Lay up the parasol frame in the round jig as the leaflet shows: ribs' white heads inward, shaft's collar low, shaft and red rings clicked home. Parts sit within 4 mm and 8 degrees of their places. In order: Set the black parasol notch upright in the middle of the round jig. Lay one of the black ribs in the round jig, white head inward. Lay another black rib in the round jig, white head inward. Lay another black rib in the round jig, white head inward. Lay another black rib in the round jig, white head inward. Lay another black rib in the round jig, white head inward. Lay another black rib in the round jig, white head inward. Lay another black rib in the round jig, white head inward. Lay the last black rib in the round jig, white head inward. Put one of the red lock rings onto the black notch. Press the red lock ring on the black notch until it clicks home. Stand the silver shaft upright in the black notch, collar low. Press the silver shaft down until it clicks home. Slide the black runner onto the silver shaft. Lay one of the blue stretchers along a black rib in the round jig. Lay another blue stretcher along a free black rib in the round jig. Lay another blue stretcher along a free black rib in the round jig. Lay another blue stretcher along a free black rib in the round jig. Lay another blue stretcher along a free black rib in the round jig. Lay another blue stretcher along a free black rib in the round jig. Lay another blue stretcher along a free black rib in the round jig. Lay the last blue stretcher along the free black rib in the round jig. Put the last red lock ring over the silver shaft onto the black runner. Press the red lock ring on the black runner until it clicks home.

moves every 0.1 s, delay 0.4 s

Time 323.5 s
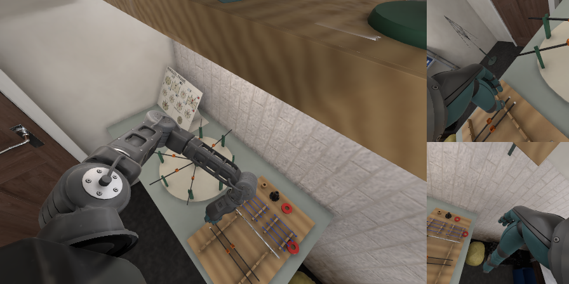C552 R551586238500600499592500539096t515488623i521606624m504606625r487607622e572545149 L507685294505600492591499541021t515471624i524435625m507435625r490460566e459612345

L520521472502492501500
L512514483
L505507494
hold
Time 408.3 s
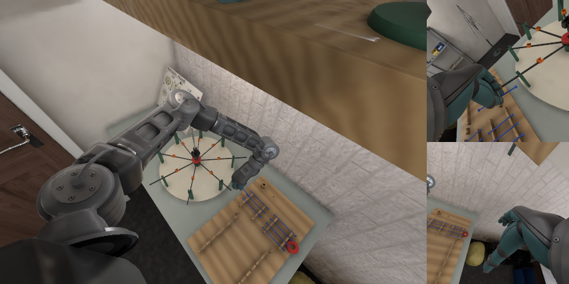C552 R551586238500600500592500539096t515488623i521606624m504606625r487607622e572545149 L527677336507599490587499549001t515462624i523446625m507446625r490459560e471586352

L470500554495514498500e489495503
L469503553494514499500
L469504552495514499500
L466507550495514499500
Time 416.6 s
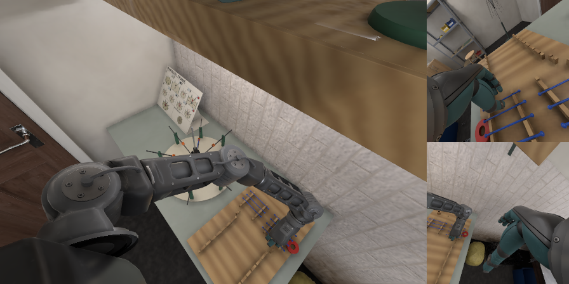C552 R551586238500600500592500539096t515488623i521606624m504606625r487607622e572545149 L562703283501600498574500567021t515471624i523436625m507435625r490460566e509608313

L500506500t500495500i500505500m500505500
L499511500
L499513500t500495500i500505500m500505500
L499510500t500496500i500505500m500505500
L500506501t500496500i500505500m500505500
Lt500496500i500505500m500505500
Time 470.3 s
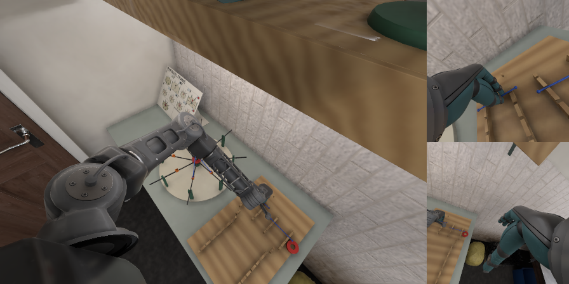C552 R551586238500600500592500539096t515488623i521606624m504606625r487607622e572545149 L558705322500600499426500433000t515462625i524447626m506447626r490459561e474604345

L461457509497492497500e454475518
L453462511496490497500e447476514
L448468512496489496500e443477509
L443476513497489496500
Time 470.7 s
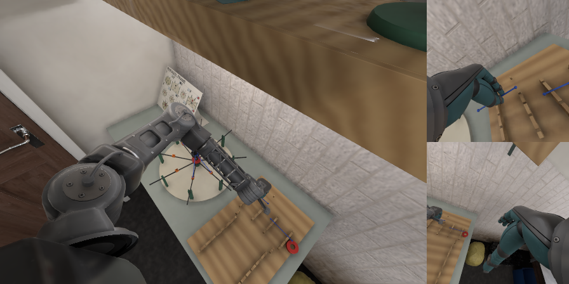C552 R551586238500600500592500539096t515488623i521606624m504606625r487607622e572545149 L551690325502600498429500430000t515462625i524447626m506447626r490459561e465596351

L441482514497489496500
L440487515497488496500
L439491516497488496500
L438495517497488495500t500494498
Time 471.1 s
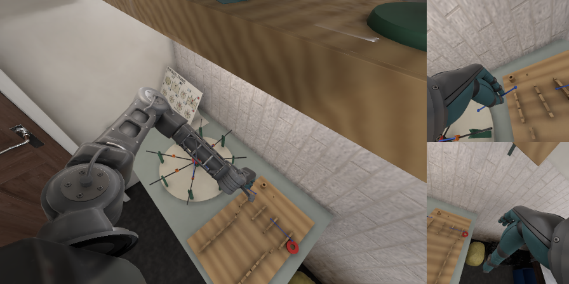C552 R551586238500600500592500539096t515488623i521606624m504606625r487607622e572545149 L531677329508599494440501420000t515462625i524447626m506447626r490459561e443587355

L439497519497489495500
L440500522497489495500
L441503524498488495500e456472474
L442506526498488495500e460477472
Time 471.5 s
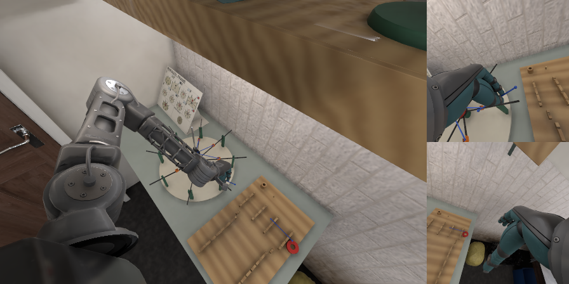C552 R551586238500600500592500539096t515488623i521606624m504606625r487607622e572545149 L507672336516598492454501411000t515462625i524447626m506447626r490459561e418576351

L445507529498488495500e466480473
L448509534498488495500
L453511539499488494500
L462513545499489495500
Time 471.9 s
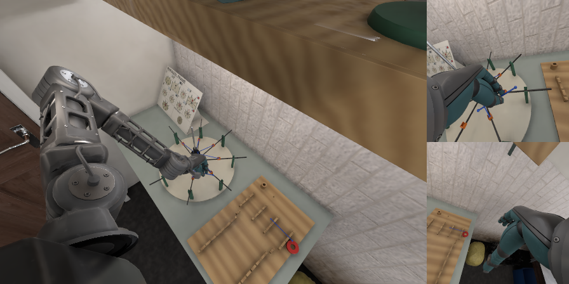C552 R551586238500600500592500539096t515488623i521606624m504606625r487607622e572545149 L484673346524597492468500405000t515462625i524447626m506447626r490459561e400565341

L472513548499491496500
L484512547500493497500
L493510541501496498500
L500506529501498499500
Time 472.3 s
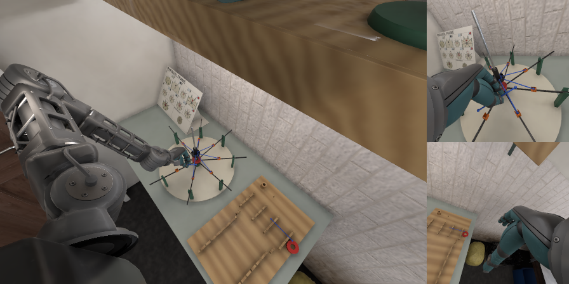C552 R551586238500600500592500539096t515488623i521606624m504606625r487607622e572545149 L466677361533594495484500401000t515462625i524447626m506447626r490459561e391561333

L502503519
L501502509
hold
hold
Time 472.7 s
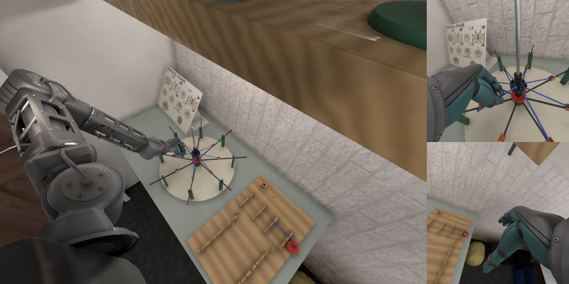C552 R551586238500600500592500539096t515488623i521606624m504606625r487607622e572545149 L462681378536593497491500400000t515462625i524447626m506447626r490459561e393564335

hold
hold
hold
hold
L501500499500501498500
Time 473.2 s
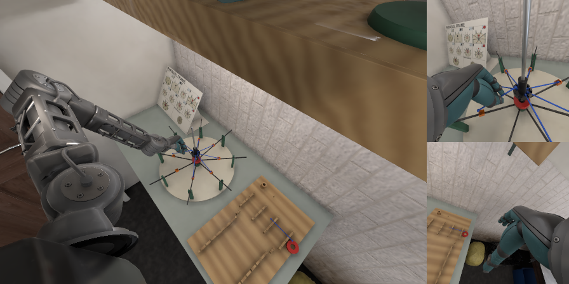C552 R551586238500600500592500539096t515488623i521606624m504606625r487607622e572545149 L462682380536593497491501400000t515462625i524447626m506447626r490459561e393565336

L502501499500502497500
L501503499
L501504500t499494498m500503499
L501505500
L501506500
L501507500500500501500
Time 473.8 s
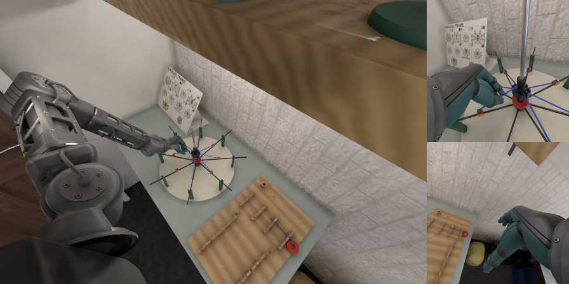C552 R551586238500600500592500539096t515488623i521606624m504606625r487607622e572545149 L463682380539592497489501401000t515462625i524447626m506447626r490459561e393566335

L500507500500500503500
L501506500500500504500
L501505500501499505500
L500504500501499504500
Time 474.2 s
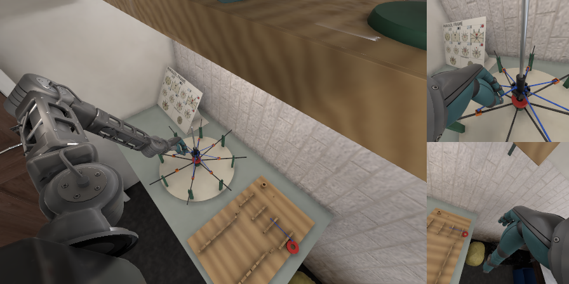C552 R551586238500600500592500539096t515488623i521606624m504606625r487607622e572545149 L463684380538592497489501401000t514462625i524447626m506447626r490459561e394568336

L500503500500499504500
hold
hold
hold
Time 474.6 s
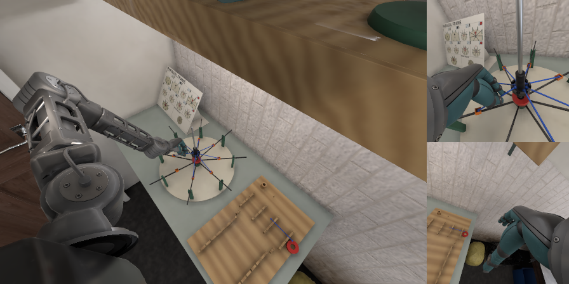C552 R551586238500600500592500539096t515488623i521606624m504606625r487607622e572545149 L463687380533594498490501400000t514462625i524447626m506447626r490459561e397568339

Lt500495499i500501500m500503499
Lt500498500m500501500
L500501500t500501500i500499500m500499500
L500500500t500503500i500497500m500497500
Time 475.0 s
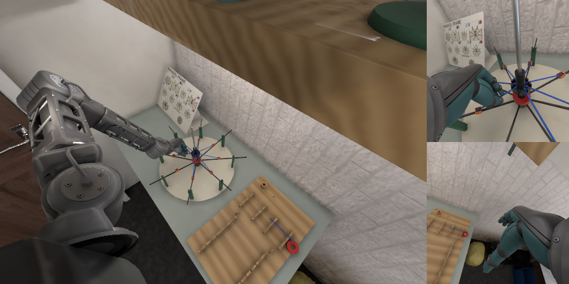C552 R551586238500600500592500539096t515488623i521606624m504606625r487607622e572545149 L463687380531595497491500400000t514462625i524447626m506447626r490459561e398567340

L500496500t500505499i500495499m500495499
L500490499t500511499i500489499m500488499r500500502
L502482493500501500500t501507499m500491499r500501504
L505475485500502500500t501504500i500494500m500494500
